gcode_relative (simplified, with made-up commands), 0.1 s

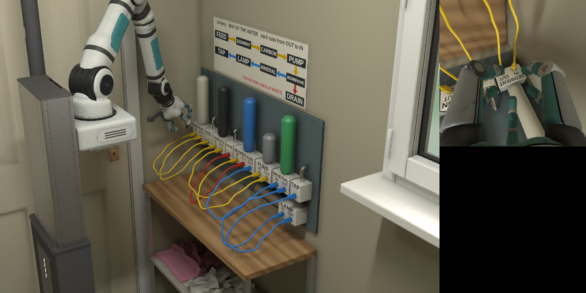R 528 290 1091, 54 35 -77, 67 39 64, 60, tips 0 -38 147, 36 -12 147, 22 31 146, -23 31 147, -37 -12 147. Base. Camera -578 -1834 1956, 48 79 -38, 85 -52 -1

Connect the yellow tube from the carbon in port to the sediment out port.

G91 G1 X-1.4 Y0.6 Z2.4 A-3.1 B-1.1 C4.8 S59.7
